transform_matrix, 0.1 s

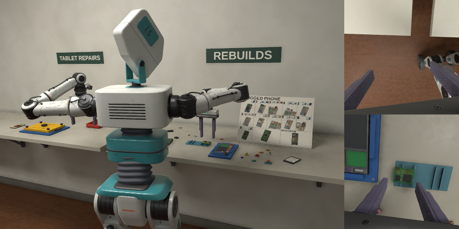R 492 -279 53, 0 0 -100, 22 98 0, 64. L 270 410 179, 0 0 -100, 0 -100 0, 128. Base. Camera -1215 -477 616, 94 23 -24, 23 -97 -4
right matrix: -0.976 0.217 0.001 0.492 0.217 0.976 0.004 -0.279 -0.001 0.004 -1.000 0.053; gripper: 0.064
left matrix: 1.000 0.000 0.000 0.270 0.000 -1.000 0.000 0.410 0.000 0.000 -1.000 0.179; gripper: 0.128
base: 0.000 0.000 0.000

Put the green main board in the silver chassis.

right matrix: -0.978 0.209 0.001 0.492 0.209 0.978 0.004 -0.282 0.000 0.004 -1.000 0.041
